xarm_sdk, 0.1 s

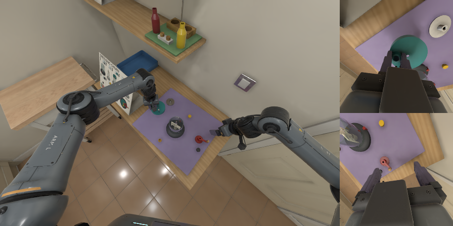R 455 -246 1065, 26 17 -95, 56 -83 0, 94. L 585 175 979, 1 0 -100, 28 -96 0, 26. Base. Camera 221 8 1685, 43 6 -90, 13 -99 0
right.set_servo_cartesian([455.0, -246.3, 1065.4, 180.0, -18.1, 33.9])
right.set_gripper_position(850)
left.set_servo_cartesian([584.5, 175.0, 979.1, -179.9, -0.3, 16.2])
left.set_gripper_position(234)
base.move(0.0, 0.0, 0.0)

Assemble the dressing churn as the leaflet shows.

right.set_servo_cartesian([455.1, -246.4, 1065.3, 179.9, -18.1, 34.0])
left.set_servo_cartesian([580.7, 163.7, 1030.4, -179.9, -0.1, -1.3])
left.set_gripper_position(1)
base.move(0.0, 0.2, 0.0)
